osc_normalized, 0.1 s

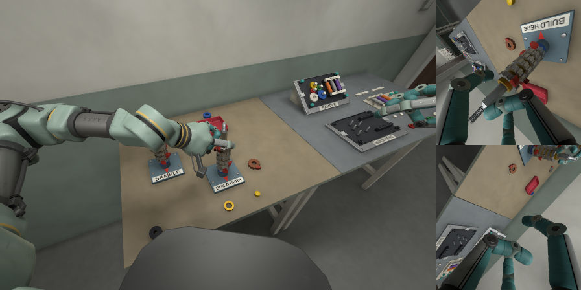R 482 -339 311, 51 50 -70, 50 50 71, 50, tips 0 28 102, 31 17 147, -31 18 147. L 481 51 170, 54 -53 -65, -46 46 -76, 53, tips 0 -28 102, 32 -19 148, -33 -19 148. Base. Head 7 45. Camera 105 9 551, 70 9 -71, 13 -99 0

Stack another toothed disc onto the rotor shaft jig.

[0.000, 0.000, 0.000, 0.000, 0.000, 0.000, 0.29, 0.000, 0.000, 0.000, 0.000, 0.000, 0.000, 0.000, 0.000, 0.000, -0.003, 0.003, 0.002, 0.000, 0.000, 0.000, 0.19, 0.000, 0.000, 0.000, 0.000, 0.000, 0.000, -0.013, -0.007, -0.004, 0.000, 0.000, 0.000, 0.000, 0.000]
